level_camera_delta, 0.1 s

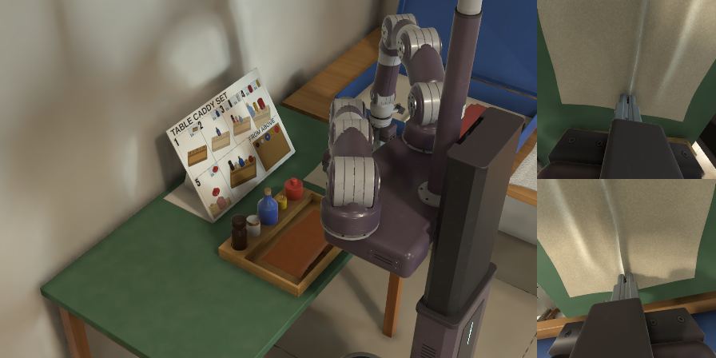R 336 1480 1978, 0 100 0, -77 0 64, 3. L 201 1480 1812, 0 100 0, 77 0 -64, 2. Base. Camera 2293, 0 62 78, 100 1 0

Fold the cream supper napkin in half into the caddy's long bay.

R500495500500500500503 L500494499500500500503 B500500500
